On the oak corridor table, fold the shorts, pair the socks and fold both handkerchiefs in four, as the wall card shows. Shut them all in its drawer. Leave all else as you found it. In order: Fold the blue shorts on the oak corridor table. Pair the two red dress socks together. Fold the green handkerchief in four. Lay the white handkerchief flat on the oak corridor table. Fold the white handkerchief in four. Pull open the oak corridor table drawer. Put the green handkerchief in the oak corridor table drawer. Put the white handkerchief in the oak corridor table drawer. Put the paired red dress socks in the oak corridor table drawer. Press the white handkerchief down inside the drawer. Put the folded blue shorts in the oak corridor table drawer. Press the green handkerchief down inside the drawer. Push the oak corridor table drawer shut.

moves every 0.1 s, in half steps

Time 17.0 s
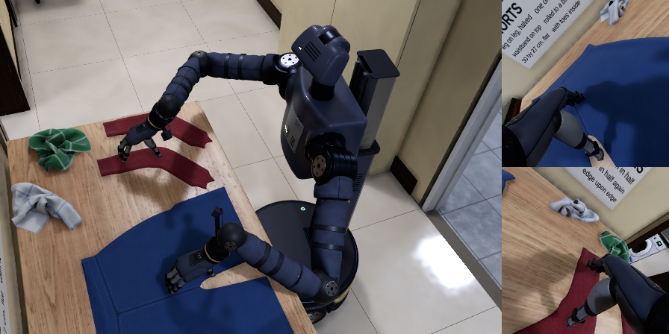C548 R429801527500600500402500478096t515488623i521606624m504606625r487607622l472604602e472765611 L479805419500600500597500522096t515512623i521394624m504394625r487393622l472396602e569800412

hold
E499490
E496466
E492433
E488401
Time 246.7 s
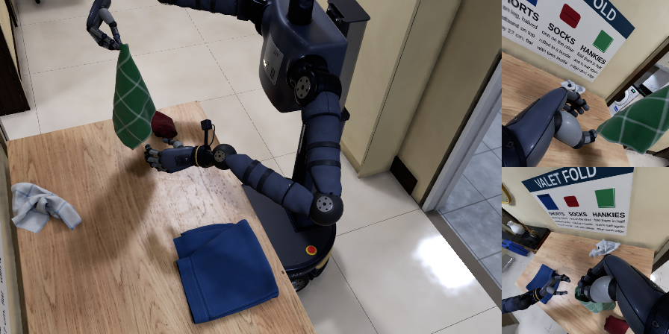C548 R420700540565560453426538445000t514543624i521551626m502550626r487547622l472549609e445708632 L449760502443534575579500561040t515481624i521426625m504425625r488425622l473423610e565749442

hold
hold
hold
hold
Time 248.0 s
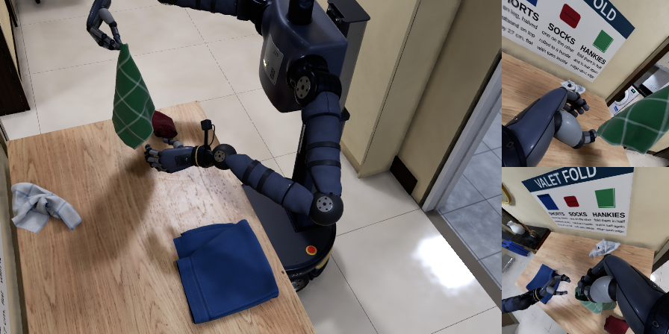C548 R420700540565560453426538445000t514543624i521551626m502550626r487547622l472549609e445708632 L449760502443534575579500561040t515481624i521426625m504425625r488425622l473423610e565749442

hold
hold
hold
hold
hold
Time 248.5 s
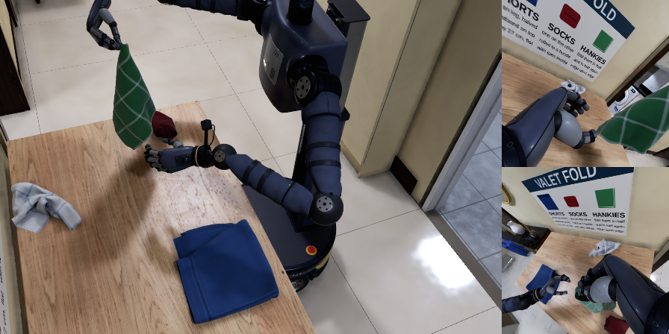C548 R420700540565560453426538445000t514543624i521551626m502550626r487547622l472549609e445708632 L449760502443534575579500561040t515481624i521426625m504425625r488425622l473423610e565749442

hold
hold
hold
hold
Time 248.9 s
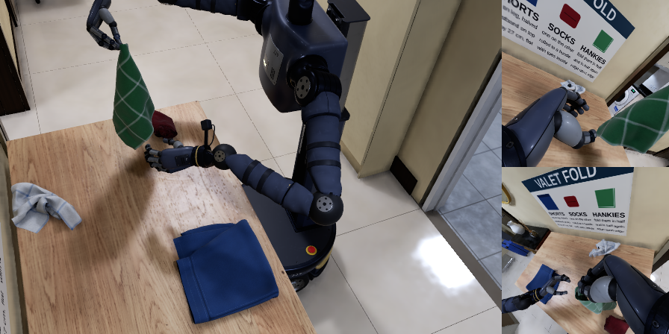C548 R420700540565560453426538445000t514543624i521551626m502550626r487547622l472549609e445708632 L449760502443534575579500561040t515481624i521426625m504425625r488425622l473423610e565749442

hold
hold
hold
hold
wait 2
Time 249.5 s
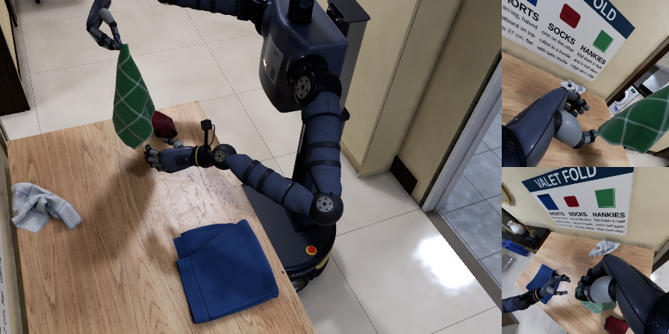C548 R420700540565560453426538445000t514543624i521551626m502550626r487547622l472549609e445708632 L449760502443534575579500561040t515481624i521426625m504425625r488425622l473423610e565749442

hold
hold
hold
hold
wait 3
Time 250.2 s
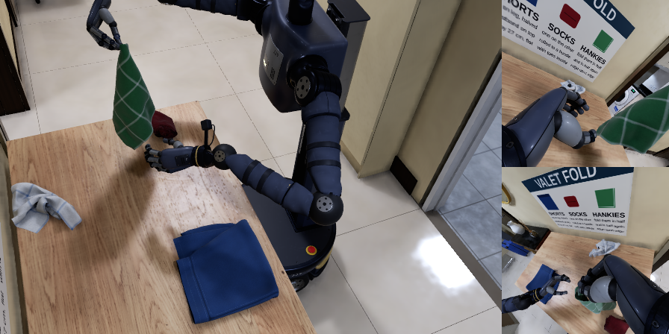C548 R420700540565560453426538445000t514543624i521551626m502550626r487547622l472549609e445708632 L449760502443534575579500561040t515481624i521426625m504425625r488425622l473423610e565749442

hold
hold
hold
hold
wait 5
